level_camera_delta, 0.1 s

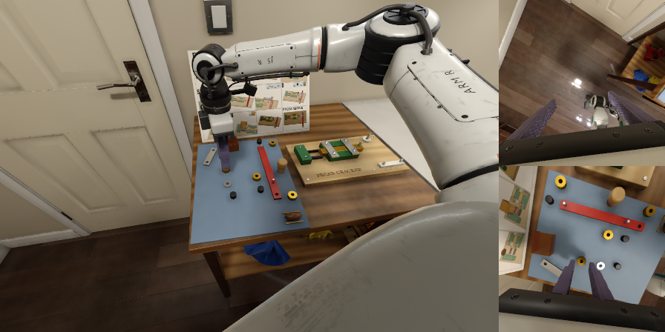R -74 383 397, 0 100 0, 28 0 -96, 34. L -440 249 -12, 0 100 1, 66 0 75, 128. Base. Head -29 46. Camera 439, 0 72 70, 100 0 0

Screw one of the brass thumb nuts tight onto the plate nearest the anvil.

R501506501500500500500 L500500500 B500500500
